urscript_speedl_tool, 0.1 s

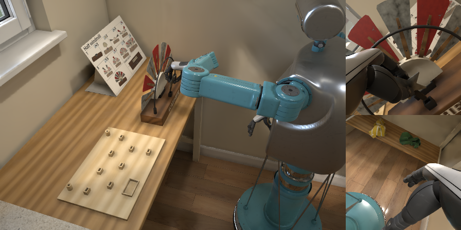R 434 1044 1061, 15 91 -37, -87 30 38, 96, tips 15 -12 123, 21 106 124, 4 106 125. L -17 770 1161, -38 92 12, 87 40 -29, 8, tips 15 -33 125, 21 -55 126, 4 -57 125. Base. Camera 1736, -1 65 76, 100 2 0

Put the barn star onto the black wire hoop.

speedl(in_tool([0.000, 0.000, 0.000, 0.00, 0.00, 0.00]), a=5) # right
rq_move(0) # right
set_thumb([0.000, 0.000, 0.000]) # right
set_index([0.000, 0.000, 0.000]) # right
set_middle([0.000, 0.000, 0.000]) # right
speedl(in_tool([0.002, 0.004, -0.005, -0.01, -0.04, -0.08]), a=5) # left
rq_move(255) # left
set_thumb([0.000, 0.000, 0.000]) # left
set_index([0.000, 0.000, 0.000]) # left
set_middle([0.000, 0.000, 0.000]) # left
set_base([0.000, 0.000, 0.00])
